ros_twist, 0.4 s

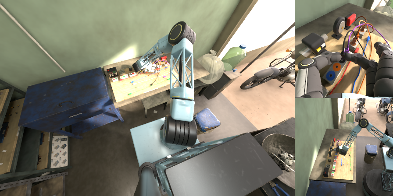R 833 -173 71, 46 -73 -51, -83 -56 5, 6, tips 0 -19 157, 30 94 177, 0 10 160, -30 94 176. Camera 4 181 850, 48 -17 -86, -33 -94 0

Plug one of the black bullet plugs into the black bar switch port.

twist: {linear: {x: 0.000, y: -0.001, z: -0.015}, angular: {x: 0.00, y: 0.00, z: 0.00}}
gripper: {position: 0.000}
thumb: {thumb_x: 0.000, thumb_y: 0.000, thumb_z: 0.000}
index: {index_x: 0.000, index_y: 0.000, index_z: 0.000}
middle: {middle_x: 0.000, middle_y: 0.000, middle_z: 0.000}
ring: {ring_x: 0.000, ring_y: 0.000, ring_z: 0.000}
